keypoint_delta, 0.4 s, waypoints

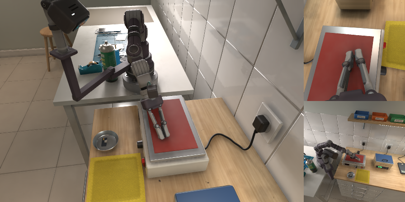R 32 430 366, 33 74 -58, -87 0 -49, 5. Camera 526, 0 65 76, 100 0 0

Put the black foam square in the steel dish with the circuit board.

R455472516469500482474499493
